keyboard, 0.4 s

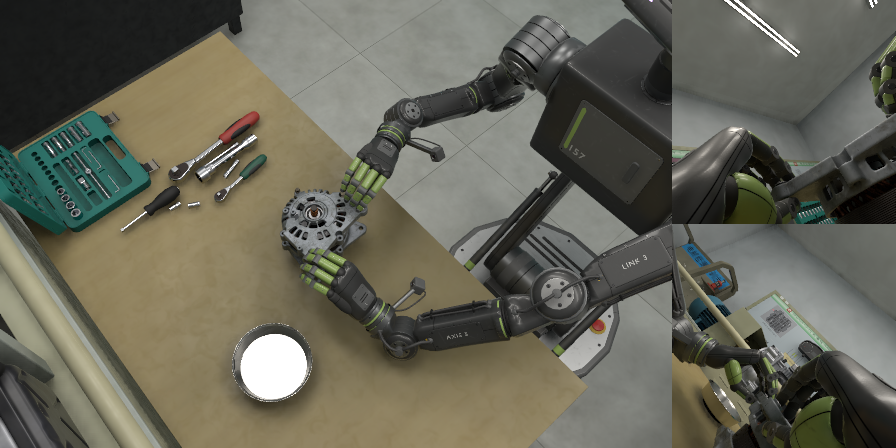R 37 1096 635, -54 50 -68, -2 -81 -58, 14, tips 19 31 124, 19 64 125, 4 57 123, -12 55 120, -27 61 110. L -50 1097 515, -80 19 57, 18 98 -9, 9, tips 15 -34 123, 22 -57 125, 4 -59 125, -12 -54 121, -28 -56 109. Camera 1968, -1 88 47, 100 1 0

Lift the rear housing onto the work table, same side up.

R> f6 w1 k4 l5 x14 thumb -1 0 0 L> d1 f3 k1 l1 x9
